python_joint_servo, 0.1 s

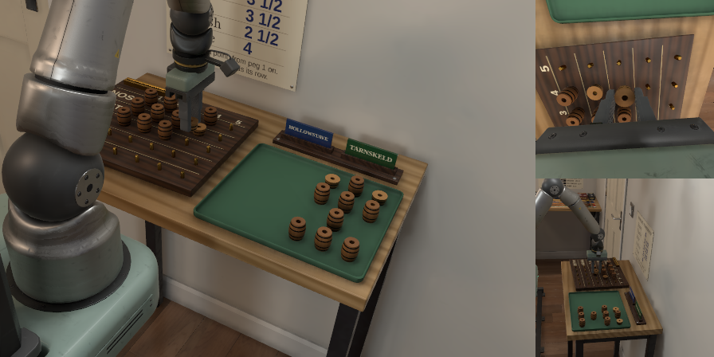R joints 0 25 11 119 -8 37 -75, 469 77 947, 0 0 -100, -100 -4 0, 29. Torso joints 557. Base. Camera -352 -443 1526, 75 31 -59, 44 -89 9
arm.servo_j([-0.008, 0.434, 0.201, 2.079, -0.144, 0.643, -1.308])
arm.gripper.move(0.029)
torso.move(0.557)
base.move(0.000, 0.000, 0.000)

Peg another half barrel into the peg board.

arm.servo_j([-0.033, 0.458, 0.201, 2.057, -0.150, 0.639, -1.282])
arm.gripper.move(0.000)
